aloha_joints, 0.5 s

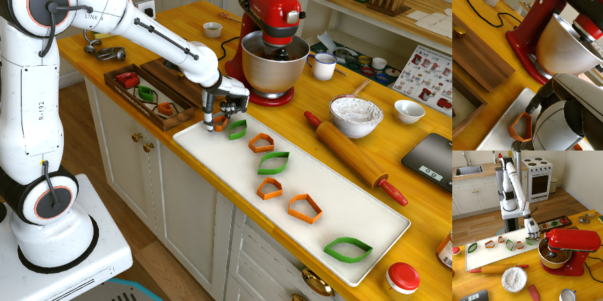R joints -12 8 122 7 16 -19, 602 146 941, 0 -1 -100, 96 29 0, 39, tips 22 24 177, 21 108 178, 9 62 105, -14 57 94, -30 55 84. Torso joints 501. Base. Camera 39 -600 1649, 47 58 -67, 81 -58 6
[-0.207, 0.142, 2.123, 0.124, 0.277, -0.330, 0.29, 0.022, 0.024, 0.177, 0.021, 0.108, 0.178, 0.009, 0.062, 0.105, -0.014, 0.057, 0.094, -0.030, 0.055, 0.084, 0.501, 0.000, 0.000, 0.000]

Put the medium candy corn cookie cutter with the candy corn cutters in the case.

[-0.206, 0.145, 2.123, 0.128, 0.274, -0.332, 0.12, 0.022, 0.033, 0.177, 0.021, 0.099, 0.178, 0.009, 0.062, 0.105, -0.015, 0.057, 0.094, -0.030, 0.055, 0.084, 0.501, 0.000, 0.000, 0.000]
